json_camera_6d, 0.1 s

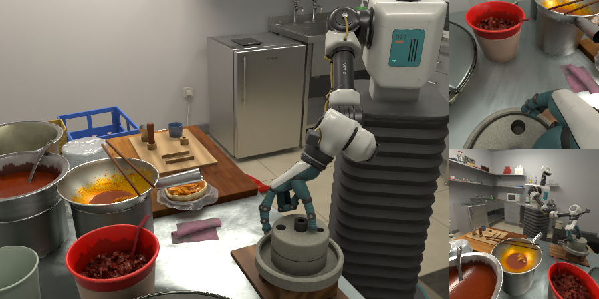R 137 159 968, 4 99 -12, -89 9 44, 87, tips 15 -4 125, 24 98 126, 7 98 126, -10 40 66, -21 39 60. Base. Camera 719, -1 -91 -41
{"arm": {"position": [0.137, 0.159, 0.968], "rotation": [-0.451, -0.085, -0.889, -0.892, 0.091, 0.443], "gripper": 0.087, "thumb": [0.015, -0.004, 0.125], "index": [0.024, 0.098, 0.126], "middle": [0.007, 0.098, 0.126], "ring": [-0.010, 0.040, 0.066], "little": [-0.021, 0.039, 0.060]}, "base": [0.000, 0.000, 0.000]}

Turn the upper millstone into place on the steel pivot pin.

{"arm": {"position": [0.136, 0.161, 0.965], "rotation": [-0.326, -0.061, -0.944, -0.937, 0.153, 0.314], "gripper": 0.087, "thumb": [0.015, -0.004, 0.125], "index": [0.024, 0.098, 0.126], "middle": [0.007, 0.098, 0.126], "ring": [-0.010, 0.040, 0.066], "little": [-0.021, 0.039, 0.060]}, "base": [0.000, 0.000, 0.000]}
